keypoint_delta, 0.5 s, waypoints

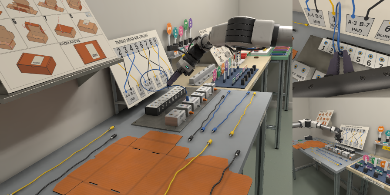R 80 330 1230, -70 71 1, 0 -1 100, 10. Base. Camera 458, -3 30 95, 100 9 0

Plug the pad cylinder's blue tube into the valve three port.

R478509500499499509499499489 B500500500
